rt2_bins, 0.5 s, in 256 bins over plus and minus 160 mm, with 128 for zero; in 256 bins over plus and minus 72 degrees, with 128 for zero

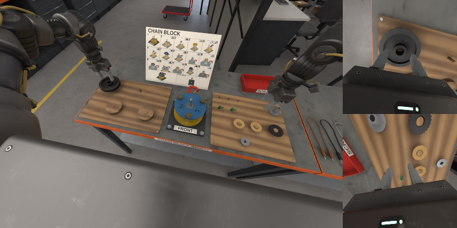R 544 -365 119, -1 1 -100, -100 -2 1, 42. L 599 507 75, 0 0 -100, -3 -100 0, 58. Base. Camera 117 13 588, 51 10 -86, 19 -98 0

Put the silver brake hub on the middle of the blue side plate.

0 157 49 101 127 128 146 157 128 128 128 128 128 128 120 128 128 128
